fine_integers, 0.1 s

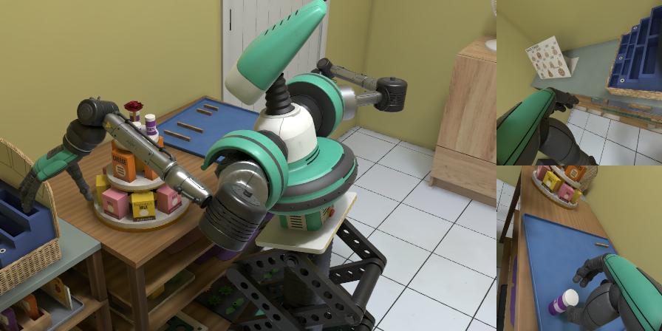R 265 -538 849, 12 12 -98, 70 69 17, 37, tips 15 21 124, 24 73 125, 7 74 126, -10 40 66, -21 39 60. L 359 490 1088, -1 0 -100, -81 -59 1, 96, tips 15 12 123, 21 -106 124, 4 -106 125, -13 -107 122, -28 -104 102. Base. Camera -412 1175 1753, 38 -77 -52, -89 -45 2
26456,-53817,84916,11882,28245,2463,3739,1481,2092,12430,2386,7296,12527,658,7365,12575,-970,4041,6585,-2144,3913,5959,35926,49042,108841,27953,-14260,-172,9600,1511,1201,12308,2107,-10568,12422,401,-10622,12529,-1250,-10690,12154,-2810,-10439,10220,0,0,0

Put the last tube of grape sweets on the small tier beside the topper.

26437,-53914,82787,11877,28244,2468,3723,1505,2126,12435,2384,7302,12525,656,7371,12572,-972,4046,6575,-2103,3922,5909,35952,49045,108826,27951,-14260,-177,9600,1511,1201,12308,2107,-10567,12423,401,-10621,12529,-1250,-10689,12154,-2811,-10439,10221,0,1,0
